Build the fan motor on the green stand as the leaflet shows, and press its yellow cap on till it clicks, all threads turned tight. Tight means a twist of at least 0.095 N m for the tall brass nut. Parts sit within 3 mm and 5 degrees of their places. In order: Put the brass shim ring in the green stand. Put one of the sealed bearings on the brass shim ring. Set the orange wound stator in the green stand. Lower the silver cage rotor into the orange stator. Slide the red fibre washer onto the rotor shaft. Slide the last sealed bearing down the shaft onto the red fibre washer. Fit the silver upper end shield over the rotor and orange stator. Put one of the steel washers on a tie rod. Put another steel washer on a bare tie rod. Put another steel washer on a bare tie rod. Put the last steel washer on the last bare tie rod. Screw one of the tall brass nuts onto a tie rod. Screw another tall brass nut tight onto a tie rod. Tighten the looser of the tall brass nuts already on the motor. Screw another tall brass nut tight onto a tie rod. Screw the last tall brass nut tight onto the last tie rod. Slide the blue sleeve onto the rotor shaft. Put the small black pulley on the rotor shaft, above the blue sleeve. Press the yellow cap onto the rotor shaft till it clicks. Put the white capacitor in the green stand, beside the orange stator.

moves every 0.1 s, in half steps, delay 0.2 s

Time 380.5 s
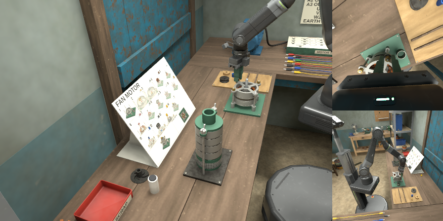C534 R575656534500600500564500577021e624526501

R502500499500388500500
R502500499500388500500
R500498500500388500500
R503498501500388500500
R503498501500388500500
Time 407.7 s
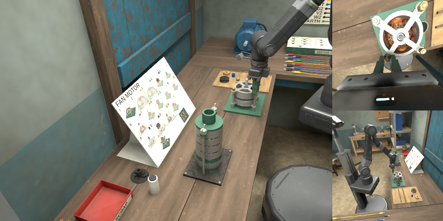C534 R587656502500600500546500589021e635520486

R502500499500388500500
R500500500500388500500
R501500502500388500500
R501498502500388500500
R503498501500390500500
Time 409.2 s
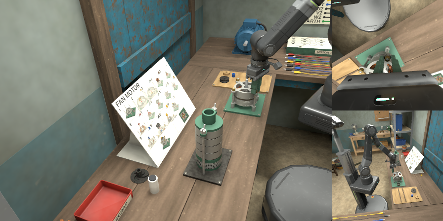C534 R587656502500600500427500432021e635520486

hold
hold
hold
hold
hold
R500500500500506500500
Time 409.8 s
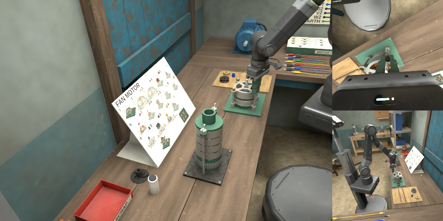C534 R587656502500600500427500431013e635520486

R500500500500538500500
R500500500500572500500
R500500500500596500500
R500498500500606500500
R500498500500612500500
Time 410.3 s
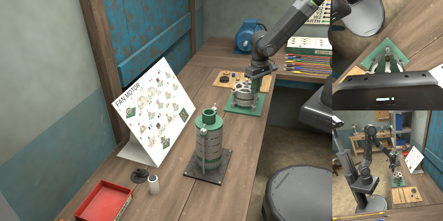C534 R587656502500600500408500462013e635520486

R500498500500612500500
R500498500500612500500
R500498500500612500500
R500498500500612500500
R498498501500612500500
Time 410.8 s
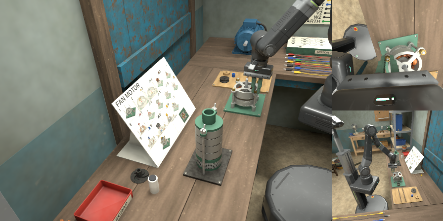C534 R587656502500600500420500559013e635520486

R498498501501612502500
R498498501501612502500
R498498501501612502500
R498498501501612502500
R498498501501612502500
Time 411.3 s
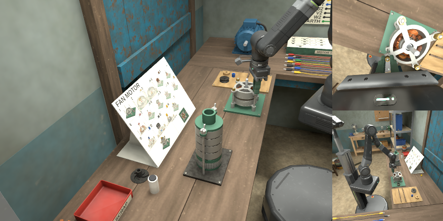C534 R587656502500600500510500599013e635520486

R499498503501612502500
R499498503501612502500
R499498503501612502500
R499498503500612500500
R499498503500612500500
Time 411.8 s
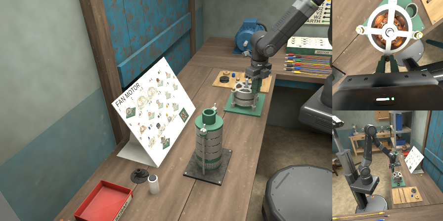C534 R587656502500600500591500542013e635520486

R499498503501612502500
R499498503501612502500
R499498503500612500500
R501498502500612500500
R501498502500604500500
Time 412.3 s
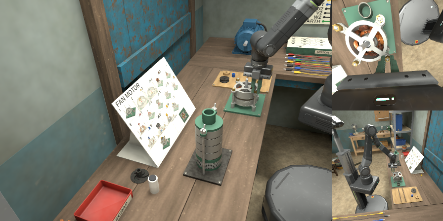C534 R587656502500600500582500443013e635520486

R501498502500588500500
R501498502500554500500
hold
hold
hold
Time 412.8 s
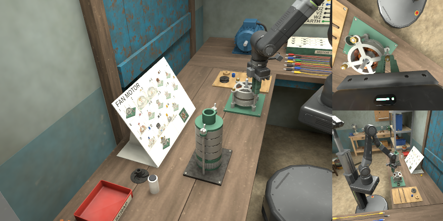C534 R587656502500600499523499403013e635520486

R501498502500500500510
R501498502500500500508
hold
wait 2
R503498501
R503498501500480500500
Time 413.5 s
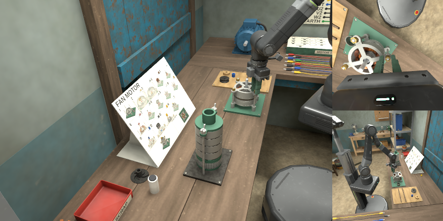C534 R587656502500600499523500403021e635520486

R503498501500444500500
R501500502500414500500
R500500500500398500500
R500500500500392500500
R503498501500388500500
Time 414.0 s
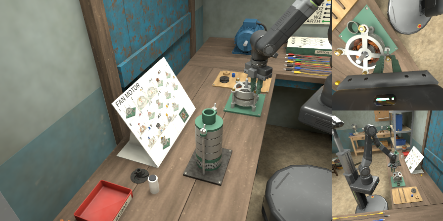C534 R587656502500600500564500423021e635520486

R503498501500388500500
R502500499500388500500
R500500500500388500500
R501500502500388500500
R503498501500388500500
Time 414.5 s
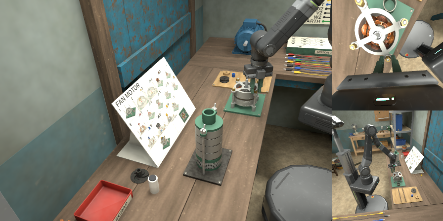C534 R587656502500600500599500515021e635520486

R503498501500388500500
R503500501500388500500
R501500502500388500500
R500500500500388500500
R500498500500388500500
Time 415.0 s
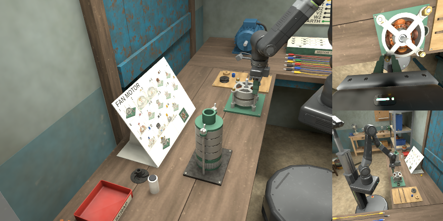C534 R587656502500600501537500593021e635520486

R503498501500388500500
R503498501500388500500
R503500501500388500500
R500500500500388500500
R500500500500390500500
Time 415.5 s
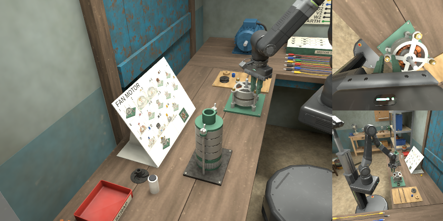C534 R587656502500600500447500585021e635520486

R503500501500390500500
R503498501500388500500
R503498501500388500500
R500500500500392500500
R501500502500402500500
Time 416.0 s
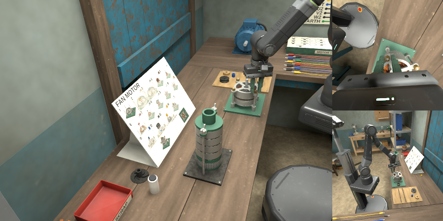C534 R587656502500600500401500488021e635520486

R501498502500428500500
R503498501500466500500
hold
hold
R500500500500500500479
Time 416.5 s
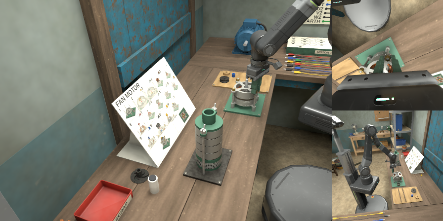C534 R587656502500600500427500432021e635520486

hold
hold
hold
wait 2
R502498499499520503500
R502498499501556502500
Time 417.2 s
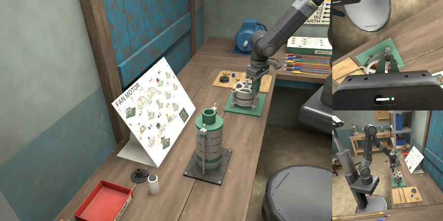C534 R587656502501600500427500432013e635520486

R502498499500586500500
R500498500500602500500
R500498500500610500500
R500498500498612501500
R500498500498612501500
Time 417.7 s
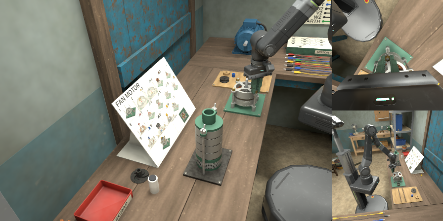C534 R587656502500600500402500481013e635520486

R500498500500612500500
R500498500500612500500
R498498501500614500500
R498498501500614500500
R498498501501612502500
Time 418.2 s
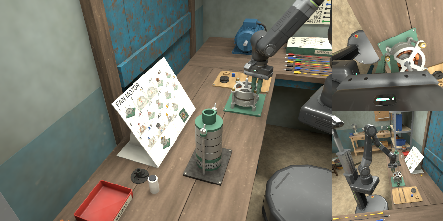C534 R587656502500600500433500574013e635520486

R498498501501612502500
R498498501500612500500
R498498501500614500500
R498498501501614502500
R499498503501612502500
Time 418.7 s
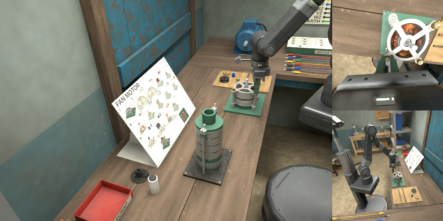C534 R587656502500600500520500598013e635520486

R499498503501612502500
R499498503501612502500
R499498503500612500500
R499498503500614500500
R499498503500614500500
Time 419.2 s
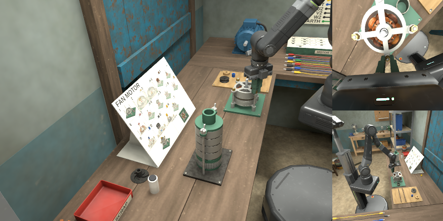C534 R587656501500600500597500522013e635520486

R500498504500612500500
R500498504502612499500
R502496503502608499500
R502496503500600500500
R502496503500574500500
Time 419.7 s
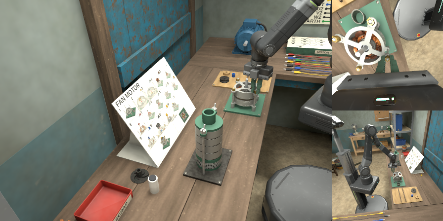C534 R587656502500600500569500427013e634520486

R501496502500534500500
hold
R501496502500502500500
hold
hold
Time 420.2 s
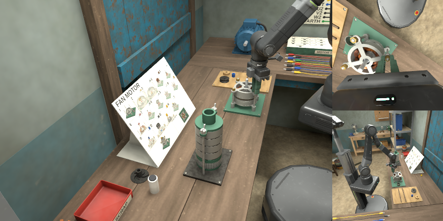C534 R587656502500600500523500403013e634520486

R501496502500498500510
R501496502500498500508
R501496502500500500500
hold
hold
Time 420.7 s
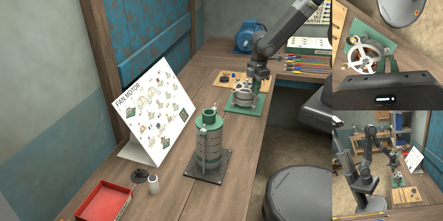C534 R587656502500600500523500403016e634520486

R503500501
R503500501500480500500
R503500501500444500500
R503500501500414500500
R503500501500398500500
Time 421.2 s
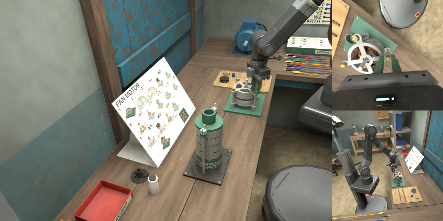C534 R587656502500600500533500406021e635520486

R501498502500392500500
R500498500500388500500
R500500500500388500500
R503500501500388500500
R503500501500388500500
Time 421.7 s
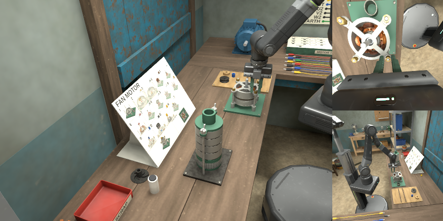C534 R587656502500600500597500474021e635520486

R503498501500388500500
R502498499500388500500
R500498500500388500500
R501500502500388500500
R501500502500388500500
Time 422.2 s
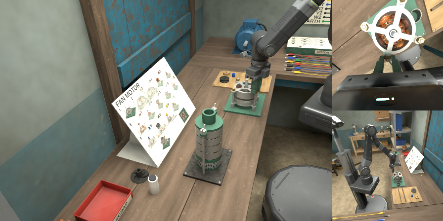C534 R587656502500600500571500570021e635520486

R503500501500388500500
R503498501500388500500
R503498501500388500500
R500500500500388500500
R500500500500388500500
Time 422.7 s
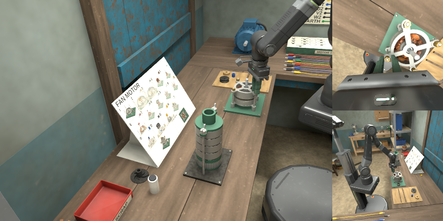C534 R587656502500600500476500597021e635520486

R501500502500388500500
R503498501500390500500
R503498501500390500500
R502498499500388500500
R500500500500388500500
